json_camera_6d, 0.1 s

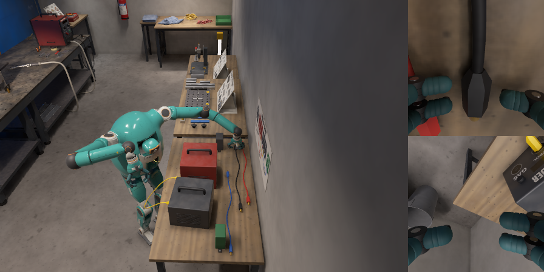R -364 278 1670, 21 92 34, 84 -35 42, 43, tips 0 -31 129, 12 29 131, -12 29 131. L 264 101 2436, 2 57 82, -100 -1 4, 43, tips 0 31 130, 12 -30 131, -12 -30 131. Base. Camera 1565, -1 -80 -60
{"right": {"position": [-0.364, 0.278, 1.670], "rotation": [-0.507, -0.196, 0.839, 0.836, -0.348, 0.424], "gripper": 0.043, "thumb": [0.000, -0.031, 0.129], "index": [0.012, 0.029, 0.131], "middle": [-0.012, 0.029, 0.131]}, "left": {"position": [0.264, 0.101, 2.436], "rotation": [-0.034, 0.821, -0.569, -0.999, -0.014, 0.040], "gripper": 0.043, "thumb": [0.000, 0.031, 0.130], "index": [0.012, -0.030, 0.131], "middle": [-0.012, -0.030, 0.131]}, "base": [0.000, 0.000, 0.000]}

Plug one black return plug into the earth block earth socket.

{"right": {"position": [-0.364, 0.277, 1.670], "rotation": [-0.507, -0.196, 0.839, 0.836, -0.348, 0.424], "gripper": 0.043, "thumb": [0.000, -0.030, 0.129], "index": [0.012, 0.030, 0.131], "middle": [-0.012, 0.030, 0.131]}, "left": {"position": [0.264, 0.101, 2.436], "rotation": [-0.033, 0.821, -0.569, -0.999, -0.013, 0.040], "gripper": 0.036, "thumb": [0.000, 0.026, 0.130], "index": [0.012, -0.025, 0.131], "middle": [-0.012, -0.025, 0.131]}, "base": [0.000, 0.000, 0.000]}
